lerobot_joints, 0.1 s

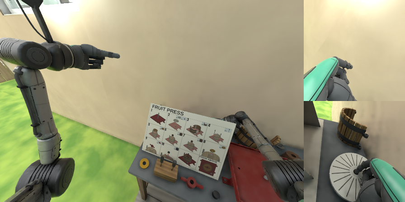R joints 34 36 -4 44 74 -73 -60, 515 -421 32, -12 22 -97, 84 54 2, 51, tips 15 2 124, 15 92 125, 6 44 74, -10 40 66, -22 39 59. L joints 41 12 -3 127 27 -89 93, 521 122 533, 51 -83 -23, -83 -55 14, 72, tips 15 12 123, 15 -106 124, 6 -43 75, -10 -40 66, -21 -39 60. Torso joints 352. Base. Camera 103 -6 624, 80 -5 -60, -6 -100 0
{"right_j1.pos": 33.5, "right_j2.pos": 36.4, "right_j3.pos": -4.1, "right_j4.pos": 44.3, "right_j5.pos": 73.7, "right_j6.pos": -72.7, "right_j7.pos": -60.1, "right_grip.pos": 54, "right_thumb_x.pos": 15.2, "right_thumb_y.pos": 1.7, "right_thumb_z.pos": 124.1, "right_index_x.pos": 15.3, "right_index_y.pos": 92.3, "right_index_z.pos": 125.1, "right_middle_x.pos": 6.3, "right_middle_y.pos": 43.8, "right_middle_z.pos": 74.4, "right_ring_x.pos": -9.8, "right_ring_y.pos": 40.2, "right_ring_z.pos": 66.1, "right_little_x.pos": -21.6, "right_little_y.pos": 39.2, "right_little_z.pos": 59.5, "left_j1.pos": 41.2, "left_j2.pos": 12.0, "left_j3.pos": -3.2, "left_j4.pos": 127.3, "left_j5.pos": 27.3, "left_j6.pos": -88.9, "left_j7.pos": 92.7, "left_grip.pos": 75, "left_thumb_x.pos": 15.1, "left_thumb_y.pos": 12.3, "left_thumb_z.pos": 123.0, "left_index_x.pos": 15.4, "left_index_y.pos": -105.5, "left_index_z.pos": 123.8, "left_middle_x.pos": 6.3, "left_middle_y.pos": -43.5, "left_middle_z.pos": 74.8, "left_ring_x.pos": -9.9, "left_ring_y.pos": -40.2, "left_ring_z.pos": 65.8, "left_little_x.pos": -21.3, "left_little_y.pos": -38.7, "left_little_z.pos": 59.7, "t1.pos": 351.9, "forward.pos": 0.0, "left.pos": 0.0, "turn_left.pos": 0.0}

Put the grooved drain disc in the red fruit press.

{"right_j1.pos": 34.1, "right_j2.pos": 35.9, "right_j3.pos": -4.3, "right_j4.pos": 42.8, "right_j5.pos": 73.6, "right_j6.pos": -72.2, "right_j7.pos": -61.1, "right_grip.pos": 54, "right_thumb_x.pos": 15.3, "right_thumb_y.pos": 1.4, "right_thumb_z.pos": 124.1, "right_index_x.pos": 15.4, "right_index_y.pos": 92.6, "right_index_z.pos": 124.9, "right_middle_x.pos": 6.3, "right_middle_y.pos": 43.9, "right_middle_z.pos": 74.4, "right_ring_x.pos": -9.6, "right_ring_y.pos": 40.2, "right_ring_z.pos": 65.9, "right_little_x.pos": -20.6, "right_little_y.pos": 38.9, "right_little_z.pos": 59.4, "left_j1.pos": 41.2, "left_j2.pos": 12.0, "left_j3.pos": -3.2, "left_j4.pos": 127.3, "left_j5.pos": 27.3, "left_j6.pos": -88.9, "left_j7.pos": 92.7, "left_grip.pos": 75, "left_thumb_x.pos": 15.0, "left_thumb_y.pos": 11.9, "left_thumb_z.pos": 123.1, "left_index_x.pos": 15.6, "left_index_y.pos": -105.6, "left_index_z.pos": 124.2, "left_middle_x.pos": 6.3, "left_middle_y.pos": -43.2, "left_middle_z.pos": 74.9, "left_ring_x.pos": -10.0, "left_ring_y.pos": -40.3, "left_ring_z.pos": 65.8, "left_little_x.pos": -20.6, "left_little_y.pos": -38.6, "left_little_z.pos": 59.6, "t1.pos": 351.9, "forward.pos": 0.1, "left.pos": 0.1, "turn_left.pos": 0.0}
